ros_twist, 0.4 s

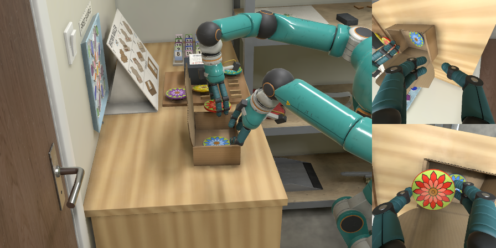R 583 -71 108, -10 -2 -99, -22 98 0, 78, tips 0 -50 146, 12 45 147, -12 45 147. L 557 191 157, 36 -50 -79, 22 87 -45, 29, tips 0 24 145, 12 -22 147, -12 -22 146. Base. Camera 679 1305 801, 0 -88 -48, -100 2 -4

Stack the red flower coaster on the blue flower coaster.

right_twist: {linear: {x: 0.026, y: 0.153, z: -0.122}, angular: {x: 0.01, y: 0.00, z: -0.09}}
right_gripper: {position: 0.064}
right_thumb: {thumb_x: 0.000, thumb_y: 0.000, thumb_z: 0.000}
right_index: {index_x: 0.000, index_y: 0.000, index_z: 0.000}
right_middle: {middle_x: 0.000, middle_y: 0.000, middle_z: 0.000}
left_twist: {linear: {x: 0.000, y: 0.000, z: 0.000}, angular: {x: 0.00, y: 0.00, z: 0.00}}
left_gripper: {position: 0.029}
left_thumb: {thumb_x: 0.000, thumb_y: 0.000, thumb_z: 0.000}
left_index: {index_x: 0.000, index_y: 0.000, index_z: 0.000}
left_middle: {middle_x: 0.000, middle_y: 0.000, middle_z: 0.000}
cmd_vel: {linear: {x: 0.000, y: 0.000}, angular: {z: 0.000}}
